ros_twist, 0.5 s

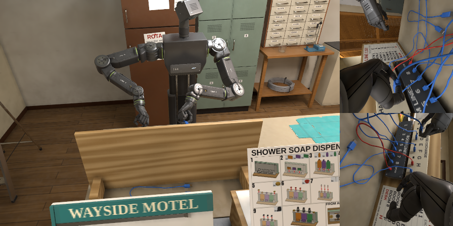R 472 -306 186, 56 -47 -69, 64 77 0, 16, tips 14 20 90, 14 60 92, 6 37 62, -8 34 55, -18 33 50. L 527 -47 219, 71 16 -68, -21 98 1, 4, tips 14 -26 91, 15 -49 92, 5 -38 53, -9 -36 47, -18 -35 43. Base. Camera 1642 -184 1019, -84 4 -54, 7 100 -4

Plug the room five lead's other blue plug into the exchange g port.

right_twist: {linear: {x: 0.000, y: 0.000, z: 0.000}, angular: {x: 0.00, y: 0.00, z: 0.00}}
right_gripper: {position: 0.016}
right_thumb: {thumb_x: 0.000, thumb_y: 0.000, thumb_z: 0.000}
right_index: {index_x: 0.000, index_y: 0.000, index_z: 0.000}
right_middle: {middle_x: 0.000, middle_y: 0.000, middle_z: 0.000}
right_ring: {ring_x: 0.000, ring_y: 0.000, ring_z: 0.000}
right_little: {little_x: 0.000, little_y: 0.000, little_z: 0.000}
left_twist: {linear: {x: 0.151, y: -0.060, z: -0.048}, angular: {x: -0.01, y: 0.00, z: -0.26}}
left_gripper: {position: 0.000}
left_thumb: {thumb_x: 0.000, thumb_y: -0.002, thumb_z: -0.002}
left_index: {index_x: 0.000, index_y: 0.002, index_z: -0.002}
left_middle: {middle_x: 0.000, middle_y: 0.000, middle_z: 0.000}
left_ring: {ring_x: 0.000, ring_y: 0.000, ring_z: 0.000}
left_little: {little_x: 0.000, little_y: 0.000, little_z: 0.000}
cmd_vel: {linear: {x: 0.000, y: 0.000}, angular: {z: 0.000}}
